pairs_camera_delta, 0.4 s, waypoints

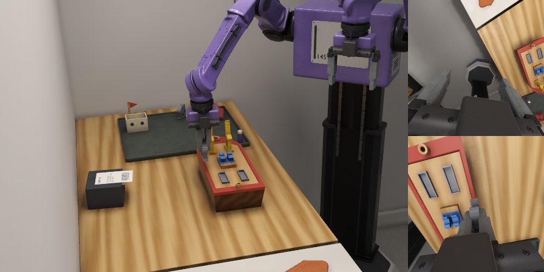R 0 31 1790, 4 91 41, -99 10 -11, 15. L 376 -138 1483, 4 91 41, -87 -16 47, 94. Base. Camera 1739, -4 -91 -41

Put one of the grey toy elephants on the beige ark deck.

R: position x=+58 y=+45 z=-46 rotation rx=-0.6 ry=-2.0 rz=-0.8 grip=-15 | L: position x=+0 y=+0 z=+0 | base forward=+0 left=+0 turn_left=+0.0
